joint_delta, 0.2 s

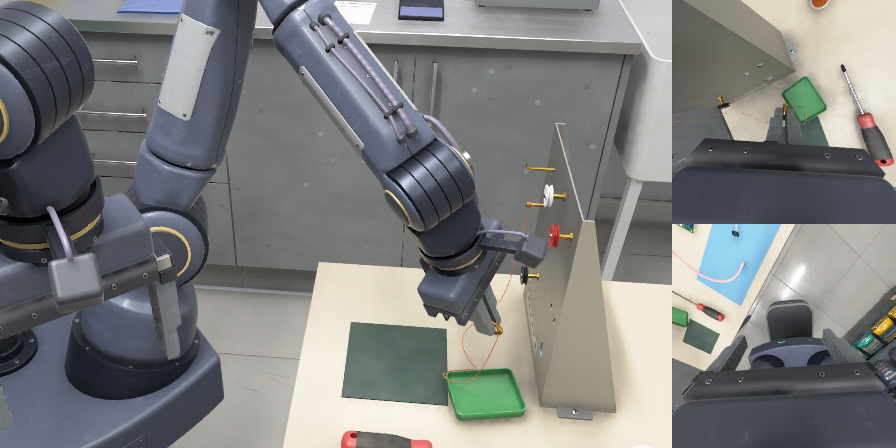R joints -56 28 -13 71 -8 96 43, 376 33 318, 0 0 -100, 0 -100 0, 110. L joints 65 3 41 116 -53 49 26, 340 476 116, 9 40 -91, 36 -87 -34, 4. Torso joints 492. Camera 792 -32 717, -68 45 -58, 55 84 0

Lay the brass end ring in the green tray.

R500500500500500501500500 L494592509511386497599496
